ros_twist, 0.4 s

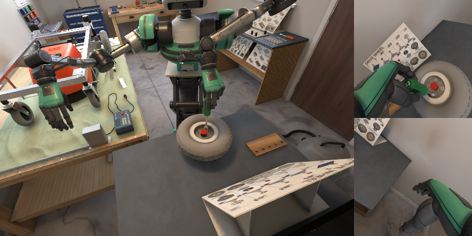R 584 -436 281, 0 0 -100, 89 46 0, 95, tips 15 -8 124, 21 102 126, 4 102 125, -12 103 122, -27 100 104. L 472 101 255, 0 0 -100, -96 -27 0, 24, tips 15 -27 124, 24 -66 125, 6 -66 125, -10 -42 57, -22 -41 52. Base. Camera 1016 49 690, -72 -11 -69, -8 99 -7

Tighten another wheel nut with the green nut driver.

right_twist: {linear: {x: 0.000, y: 0.000, z: 0.000}, angular: {x: 0.00, y: 0.00, z: 0.00}}
right_gripper: {position: 0.095}
right_thumb: {thumb_x: 0.000, thumb_y: 0.000, thumb_z: 0.000}
right_index: {index_x: 0.000, index_y: 0.000, index_z: 0.000}
right_middle: {middle_x: 0.000, middle_y: 0.000, middle_z: 0.000}
right_ring: {ring_x: 0.000, ring_y: 0.000, ring_z: 0.000}
right_little: {little_x: 0.000, little_y: 0.000, little_z: 0.000}
left_twist: {linear: {x: 0.000, y: 0.003, z: 0.000}, angular: {x: 0.00, y: -0.02, z: -1.84}}
left_gripper: {position: 0.009}
left_thumb: {thumb_x: 0.000, thumb_y: 0.000, thumb_z: 0.000}
left_index: {index_x: 0.000, index_y: 0.000, index_z: 0.000}
left_middle: {middle_x: 0.000, middle_y: 0.000, middle_z: 0.000}
left_ring: {ring_x: 0.001, ring_y: -0.004, ring_z: -0.002}
left_little: {little_x: 0.000, little_y: 0.000, little_z: 0.000}
cmd_vel: {linear: {x: 0.000, y: 0.000}, angular: {z: 0.000}}
